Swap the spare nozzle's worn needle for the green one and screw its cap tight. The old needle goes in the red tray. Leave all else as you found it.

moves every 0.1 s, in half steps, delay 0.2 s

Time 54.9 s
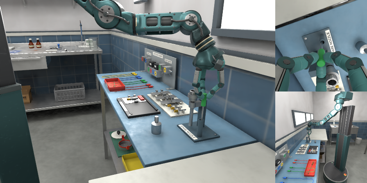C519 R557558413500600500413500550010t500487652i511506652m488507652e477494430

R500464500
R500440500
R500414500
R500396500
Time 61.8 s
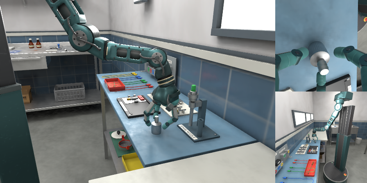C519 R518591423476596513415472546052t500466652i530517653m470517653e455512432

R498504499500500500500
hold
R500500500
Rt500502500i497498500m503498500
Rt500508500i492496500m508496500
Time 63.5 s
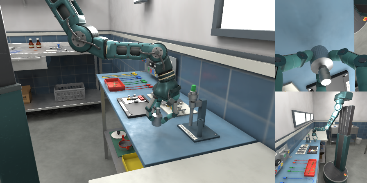C519 R519580423476596513415473546031t500475651i520512651m480512651e453513433

R514394502
R520394503500496500500m533480476
R530400504500494500500
R550416507500488500500
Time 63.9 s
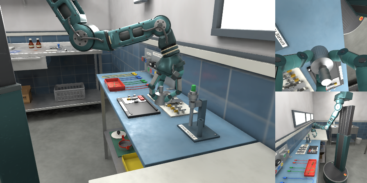C519 R521561423476596512414473544031t500476651i520512651m480512651e454512433

R570436510499486498500
R586460513499482498500
R590482514499482498500
R584494512499482496500
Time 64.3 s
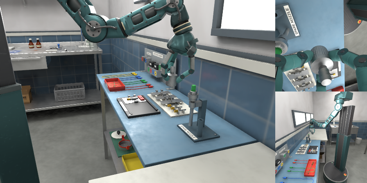C519 R533545425477597510410475537031t500476651i520512651m480512651e466505433

R570500510499484496500
R550500507499490496500
R530500504499494496500
R514500502
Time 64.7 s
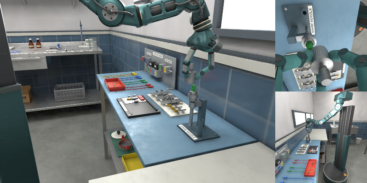C519 R550544427477597506406476525031t500476651i520512651m480512651e481489433

hold
hold
hold
R498508499501500496500
R496520499500500494500
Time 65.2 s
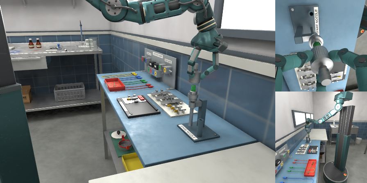C519 R552544427478597506406478524031t500476651i520512651m480512651e482488433

R496536499
R498542501
R498538501501500498500
R500526500501502498500
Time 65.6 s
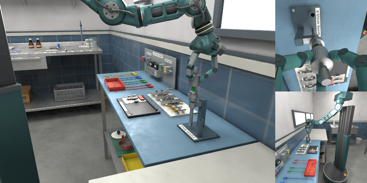C519 R552548427481598505405480524031t500476651i520512651m480512651e480491433

R501512498500520500500
R498502499500544500500
R498502501500576500500
R496502501500600500500
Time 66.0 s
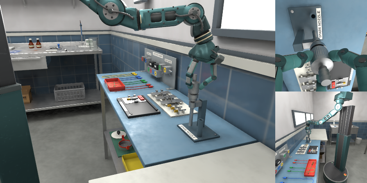C519 R552554427482598507406481529031t500476651i520512651m480512651e480491434

R496502501500612500500
R496502501500616500500
R495502503499616502500
R497502503499612502500
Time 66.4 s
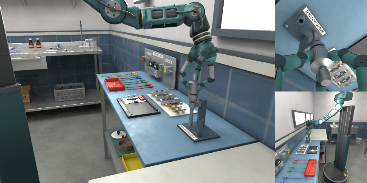C519 R552554427490598517443481580031t500476651i520512651m480512651e481489435

R497502503499590502500i468480477m533479476
R497500503500564500500i467480477m533479476
R499496504500534500500i468480477m533479476
R499492502i468480478m533479476
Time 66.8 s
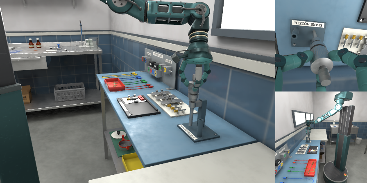C519 R551554427504598519514481597030t500476651i520512650m480512651e487480436

R499492502i468480478m533479476
Ri468480477m533479475
Ri468480477m533479476
Ri468480477m533479476
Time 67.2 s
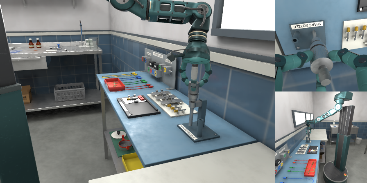C519 R551554427506598518528481594031t500476651i520512651m480512651e488479436

Rt500522489i475484484m526483483
R499494502500498500500t500508497i491494496m510494496
R499494502500494500500t500499500i500500501m500500501
R499494502500490500500t500499500i501500500m499500500
R499496502502484501500t500499499i501501499m499501499
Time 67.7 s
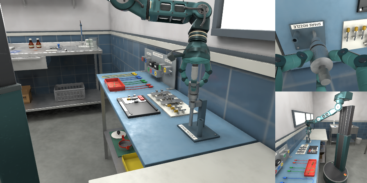C519 R551554427506598518528481594032t500475651i521512651m479512651e488479436

R500500500502468499500t500499499i501501499m499501499
R502502499504448499500t500499500i502501500m498501500
R502504499504424501500t500499500m499501500
R504502499506406502500
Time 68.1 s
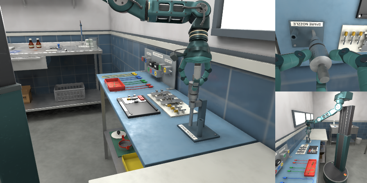C519 R551553427502598521505479598038t500472651i523513651m477513651e486482435

R502504501508396502500
R504502499507392504500
R504502501505392503500i501501500m499500500
R504502501503396503500t500501500
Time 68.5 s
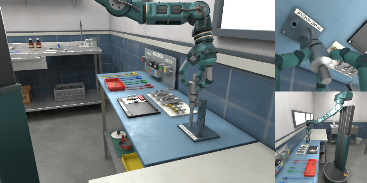C519 R552554427484597521440474576039t500471651i523514651m476514651e485483434

R502504501501416502500
R502500501499440502500t500501500
R500500500500468500500
Rm499501500
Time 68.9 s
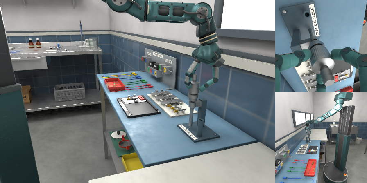C519 R552554427473596510410471532040t500471651i525514651m476514651e487481433

hold
Rt500499500i501501500
Rt500500501i500500501m501500501
Rt500502501i498499501m502499501
Rm503498501
Rt500504500i497498500m504498500
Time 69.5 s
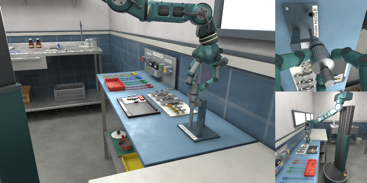C519 R552554427472596507407472523041t500471651i525515651m475515652e487481433

Rt500501500i496498500m504497500
Ri499500500m501499500
Rt500511496i486492494m515492493
Rt500523489i472484483m528484482
